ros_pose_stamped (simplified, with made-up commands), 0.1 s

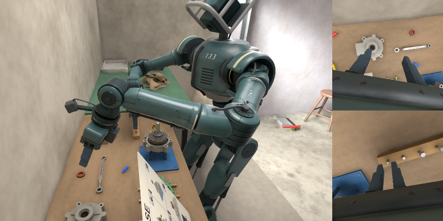R 398 -111 68, -1 0 -100, -30 -96 0, 18. L 615 255 221, 35 -22 -91, -53 -85 0, 68. Base. Camera 606 782 598, -34 -83 -44, -93 37 2
right_pose: {position: {x: 0.3982, y: -0.1110, z: 0.0680}, orientation: {x: 0.989, y: -0.150, z: -0.003, w: 0.000}}
right_gripper: {position: 0.0181}
left_pose: {position: {x: 0.6145, y: 0.2545, z: 0.2210}, orientation: {x: 0.939, y: -0.268, z: 0.205, w: 0.059}}
left_gripper: {position: 0.0681}
base: {forward: 0.0000, left: 0.0000, turn_left: 0.000}

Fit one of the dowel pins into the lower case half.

right_pose: {position: {x: 0.3977, y: -0.1110, z: 0.0639}, orientation: {x: 0.989, y: -0.150, z: -0.003, w: 0.000}}
left_pose: {position: {x: 0.6143, y: 0.2542, z: 0.2208}, orientation: {x: 0.939, y: -0.268, z: 0.205, w: 0.060}}
base: {forward: 0.0001, left: 0.0001, turn_left: 0.000}
